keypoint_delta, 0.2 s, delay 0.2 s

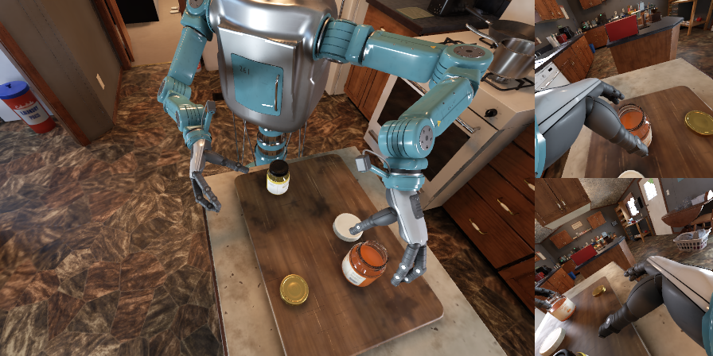R -75 460 336, 82 35 -45, -48 0 -88, 96, tips 15 -13 123, 21 106 124, 4 107 125. L 219 456 178, -36 91 -22, -52 0 86, 96, tips 15 9 124, 21 -103 125, 4 -103 125. Camera 576, 2 79 62, 100 -2 0

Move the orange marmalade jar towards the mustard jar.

R500500500t500500500i500500500m500500500 L497535499500500499500500500t500500500i500500500m500500500
